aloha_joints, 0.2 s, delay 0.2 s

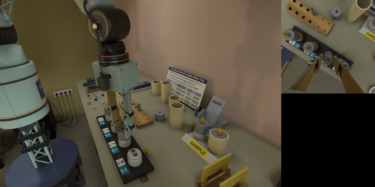R joints 59 50 99 0 31 98, 451 -691 86, 0 0 -100, 41 -91 0, 45. Torso joints 154. Base. Camera 324 -1138 430, 38 82 -42, 90 -44 -6
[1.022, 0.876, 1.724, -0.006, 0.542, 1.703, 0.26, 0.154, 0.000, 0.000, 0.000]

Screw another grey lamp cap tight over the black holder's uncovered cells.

[1.022, 0.875, 1.726, -0.001, 0.535, 2.352, 0.24, 0.154, 0.000, 0.000, 0.000]
